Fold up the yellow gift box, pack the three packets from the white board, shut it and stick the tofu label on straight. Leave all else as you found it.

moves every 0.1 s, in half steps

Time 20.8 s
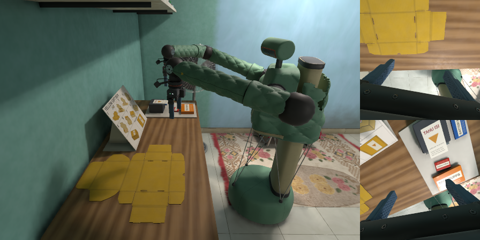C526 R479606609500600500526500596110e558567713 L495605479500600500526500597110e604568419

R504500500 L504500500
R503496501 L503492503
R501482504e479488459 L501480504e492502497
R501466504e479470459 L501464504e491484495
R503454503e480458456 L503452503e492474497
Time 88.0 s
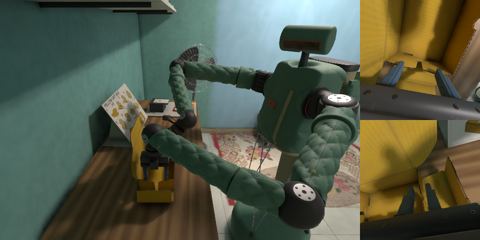C526 R472650474432573495501508600025e499574597 L476654419499600501600501502070e580608348

R521452509476488473528e520502572
R514450509476488473500e522502571
R512450514476488473529e524508572
R510452520476488473500e527510573
R505458528476488471523e531514578
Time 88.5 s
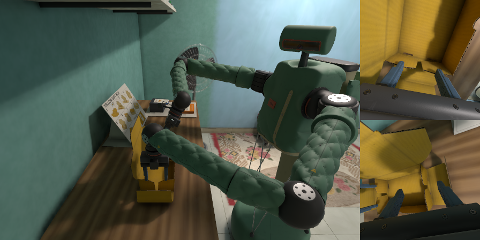C526 R476637478454584471495530595075e506573618 L476654419500600501600500502070e580608347

R500466539476486471500e536520578
R498486544476488473514
R496506545476488473500
R497524536476488473500
R498538522476488473500
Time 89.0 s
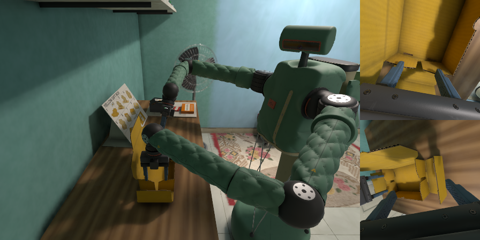C526 R476636489482584448496552585110e516581639 L476654419500600501600500502070e580608347

R500546506479488474500
R502550499480490478500
R502550495485492484500e499544498
R502548495493496492500e493532488
R504548494e489522483
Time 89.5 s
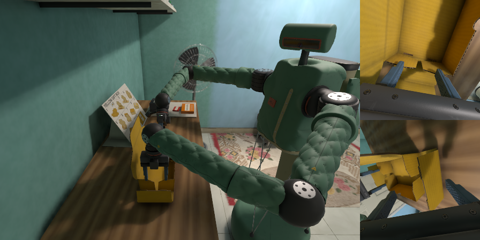C526 R475649489500576435499565576110e518593643 L476654419499600501600501502070e581607347

R504552494 Le490512508
R500532496e492522486
R503514497e492514486
Re494510490
hold
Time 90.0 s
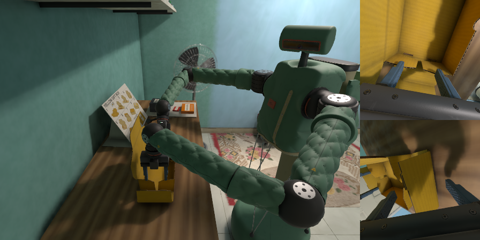C526 R476658488501576435499565576110e518596641 L476654419499600501600500502070e580607347

R502496499
hold
hold
R499496498
hold
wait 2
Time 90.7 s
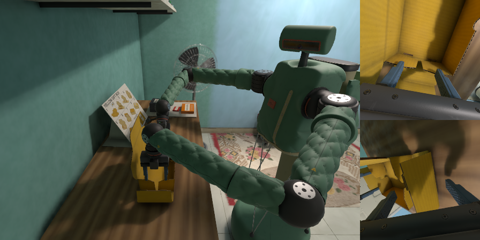C526 R475658488500576435499565576110e518596641 L476654419500600501600500502070e580607347

R504514483502500499495
R504526468502500499490
R505520464
R504502468501500502496
R502484478
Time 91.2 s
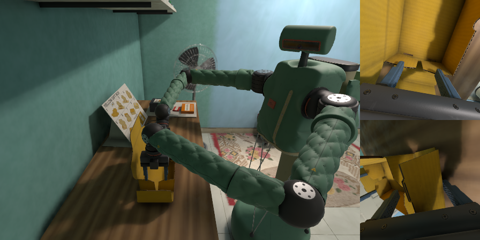C526 R476662482501577436499564577096e514598635 L476654419500600501600500502070e580607347

R501472482
R501466482496500500500
R502462478491500499496
R503466475489500500500
R502468471487500501500e491508482
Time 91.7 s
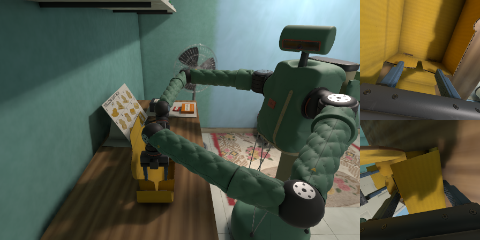C526 R476654476501574432500568574092e513597633 L476654419500600501600500502070e580607347

R503472471486500501500e492506486
R503478469486500501500
R503484469487500501500
R502490473489500500488
R503498486
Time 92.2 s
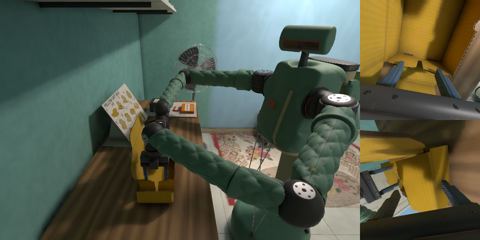C526 R476649469500565424499576565092e511598631 L476654419500600501600500502070e580607347

R503506497498500501476
R503508501503504503500
R503510503509506505495
R503508501516508509500
R501508497523512510500
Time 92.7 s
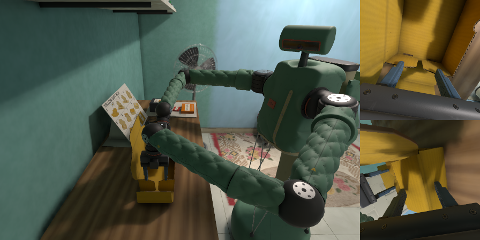C526 R476652469495570429499571570064e510596629 L476654419500600501600500502070e580607347

R502506495527512513500
R502506495530512516495e473462448
R500506496532512515500
R500506496535510516500
R502508495533508517500
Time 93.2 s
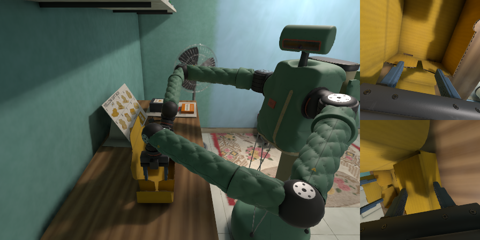C526 R475654469477585453499548587059e505585618 L476654419500600501600500502070e580607347

R502508495533508517500e475468432
R501510497533508517500e477464425
R501510497533506517494
R502514499533506517500
R503518501531504518486
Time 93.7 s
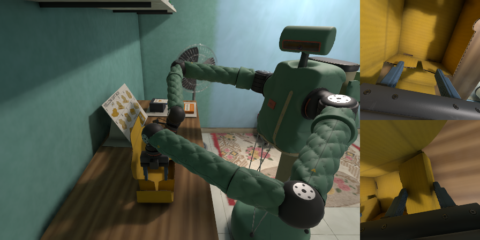C526 R475658468461590481499520598054e500576600 L476654419500600501600500502070e580608347

R502520506531502518500
R501524508526502517490
R500522511517502517489e491498456
R501520513510500513487
R501516514504500509500
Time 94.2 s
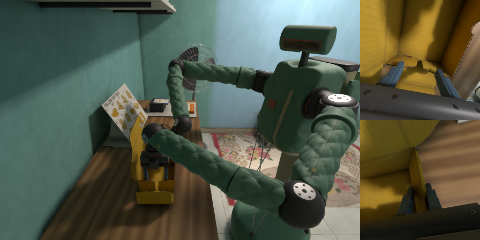C526 R475663470446584500499500600024e497572589 L476654419500600501600500502070e580607347

R501516514501500502490
R501516519501500497490
R502514516499500498492
R501520514
R502528510502502499500
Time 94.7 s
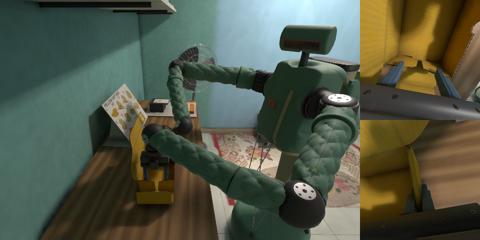C526 R475666472445583499499501600010e497575591 L476654419499600501600500502070e580607347

R501530508
R500526506
R500530506e497516493
R499530507
R499528507
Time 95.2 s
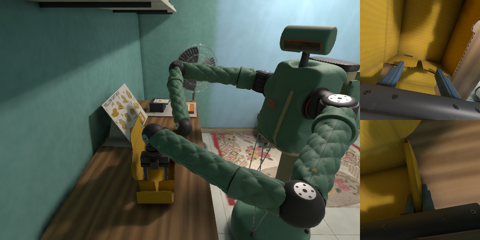C526 R475669473447585500499500600010e497576590 L476654419500600501600500502070e580608348

hold
R497514508
R496504506
R496502506
hold
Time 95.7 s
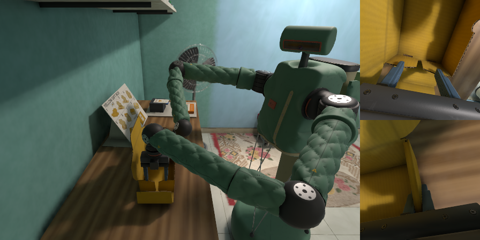C526 R475669473448585500499500600009e497576590 L476654419499600501600500502069e580608347

hold
L510498503
L516488502
L518476501501496497500
L516466502503490497500
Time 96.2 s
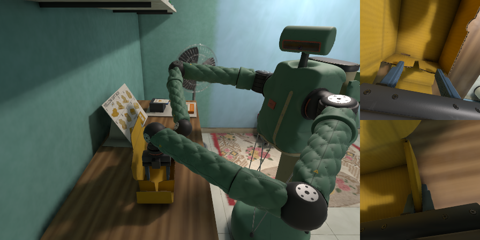C526 R475669473447585500499500600009e497576591 L478652419501600501600499503071e581607346

L513466501506482493500
L512468497509472490500
L509468496513468488500
L507468497513468488505
L505468496512468487500
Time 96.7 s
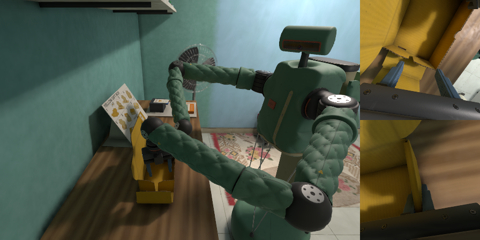C526 R475669473447585500500500600009e497576591 L481644418508599511596489528071e583606345

L502468495512468487512e495498504
L499468492513466488500e495498504
L498470490511468489506e497502503
L497474486513468488500e495506504
L496476484513468488507e500504500
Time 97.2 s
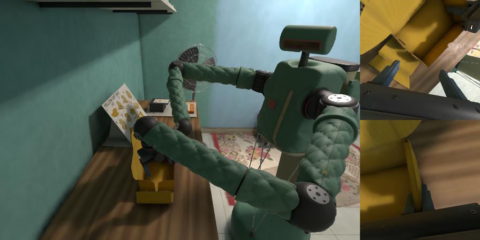C526 R475669473447585500500500600009e497575590 L480636415513596527580474554089e584605344

L494480481511468489500
L492484475511468489506
L492490475513468488500
L491494473512466487507
L492502475512468487500
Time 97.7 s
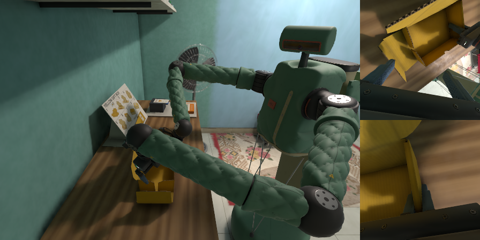C526 R475669473447585500500500600009e497576591 L478633408513590541557459571109e588607342

L492510480511468489500
L492518486511468489500
L496524489513468488500
L498526494513468488500
L499526498511468489500e510522498
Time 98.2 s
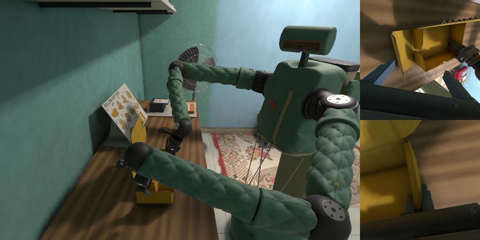C526 R475669473447585500500500600009e497576591 L476639403508583555528445579109e592612339

L501528502511466489500
L501526502511468489500
L501528504511474489500
L500528506508480493500
L500528506503488497500
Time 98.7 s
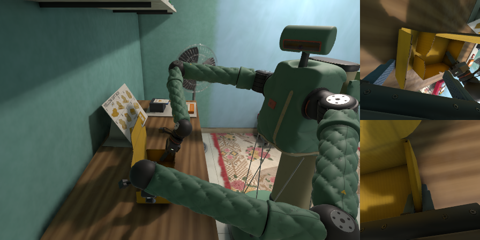C526 R475669473447585500500500600009e497575591 L476647403500577564501436577109e598618337

L500528506
L502528506
L502528506
L500528504
L500526504e489512511
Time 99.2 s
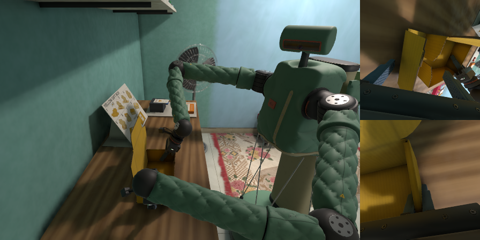C526 R475669473447585500500500600009e497576591 L476656404499577564499436577109e599622338

L501514504
hold
hold
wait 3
L500496504
hold
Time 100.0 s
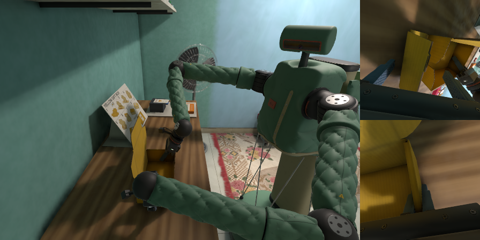C526 R475669473447585500500500600009e497575591 L476658405499577564499436577109e599622338

hold
L501498502
hold
L501500504500500500496
L500512515
L500522526502502499495
L500518532
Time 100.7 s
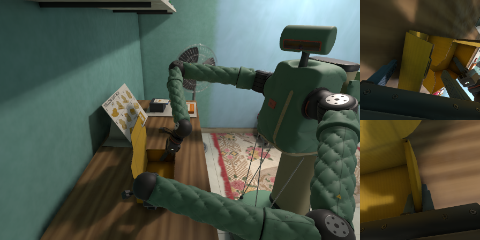C526 R475669473447585500500500600009e497575591 L475661407500576565500435576100e598624339

L499502530501500502496
L501484525
L503472518500500500500
L502464521504500499500
L501462523508500499496
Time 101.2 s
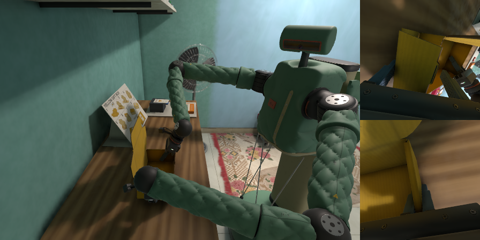C526 R475669473447585500500500600009e497575591 L475657413500576565500435576096e596624340

L500464526511500500500e485502510
L501468530513500501500e487504510
L502472532515500500500
L500478532515500500500
L500484532513500499500
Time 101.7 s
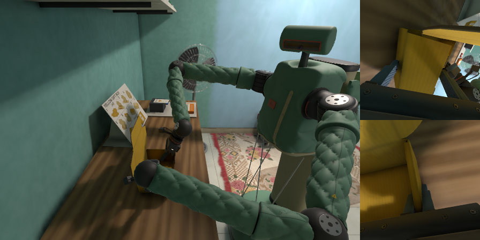C526 R475669473447585500500500600009e497576591 L475650420500567574500426567092e595625341

L500488528509500501488
L501496514
L501506504503500501476
L501510497499496503500
L502510499493494505495
